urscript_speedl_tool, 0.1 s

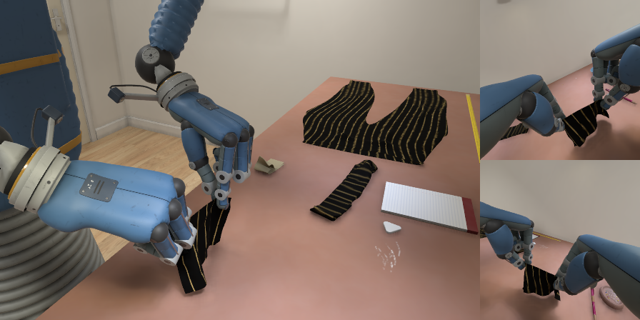R -101 392 466, 31 88 35, 93 -22 -28, 0, tips 25 60 199, 31 82 200, 11 72 101, -18 69 90. L -34 390 590, 12 96 -24, -86 22 46, 0, tips 19 -59 199, 33 -77 199, 11 -72 101, -18 -69 90. Camera 521, 0 46 89, 100 0 0

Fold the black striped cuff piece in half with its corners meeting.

speedl(in_tool([-0.006, -0.044, 0.023, -0.06, 0.02, -0.15]), a=5) # right
rq_move(255) # right
set_thumb([0.000, 0.000, 0.000]) # right
set_index([0.000, 0.000, 0.000]) # right
set_middle([0.000, 0.000, 0.000]) # right
set_ring([0.000, 0.000, 0.000]) # right
speedl(in_tool([-0.002, 0.043, 0.017, 0.13, -0.05, 0.01]), a=5) # left
rq_move(255) # left
set_thumb([0.000, 0.000, 0.000]) # left
set_index([0.000, 0.000, 0.000]) # left
set_middle([0.000, 0.000, 0.000]) # left
set_ring([0.000, 0.000, 0.000]) # left
